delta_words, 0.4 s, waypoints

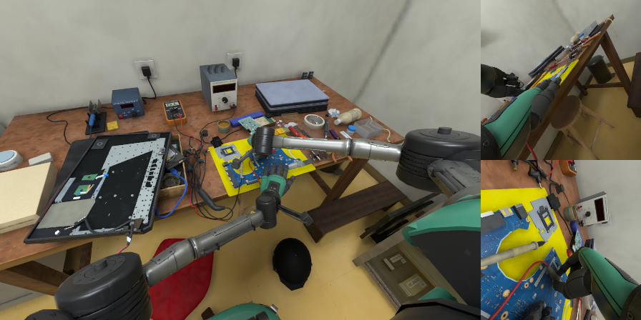R 113 505 518, 47 85 23, -46 1 89, 2, tips 15 35 125, 16 59 126, 6 44 68, -10 41 60, -21 40 54. L 157 571 388, 13 93 35, -30 37 -88, 30, tips 56 -104 75, 27 -144 97, 4 -153 102, -18 -145 98, -40 -123 85. Camera 1288, 4 72 69, 100 -5 0

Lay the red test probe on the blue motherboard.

R right 6 up 43 away 1 open 5t500495500i500504500m500500501r500500502l501500501 L left 1 down 3 tipnear 1 close 3t500500500i500500500m499505505r500501501l500500500
